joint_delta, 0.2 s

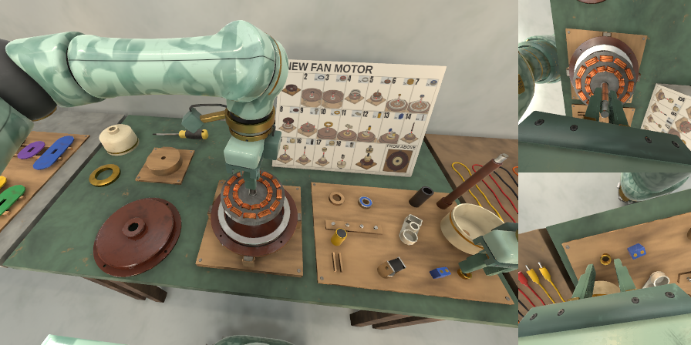R joints -11 65 16 126 -155 122 165, 333 -424 41, 1 0 -100, 0 100 0, 35. L joints 104 22 -88 111 133 -113 27, 412 45 176, 0 0 -100, 99 -16 0, 14. Torso joints 289. Base. Head 6 50. Camera 164 7 494, 64 6 -77, 10 -100 0

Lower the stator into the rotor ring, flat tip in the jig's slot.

R498499501500499499500500 L506499501499507498501486 B500500500 E500500
